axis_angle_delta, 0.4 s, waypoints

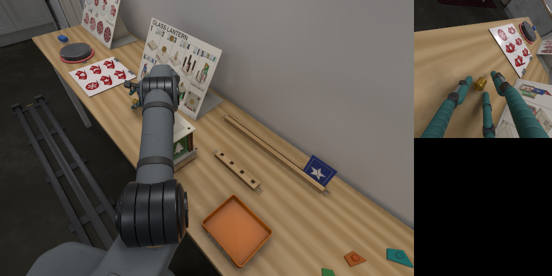R 775 341 830, 28 67 -69, 27 63 73, 54. Base. Camera 81 -139 1490, 64 14 -76, 24 -97 2

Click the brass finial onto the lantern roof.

position: 0.1 0.3 -0.4; rotation: 0.15 -0.69 -0.71 0.3
base: 0.0 0.0 0.0
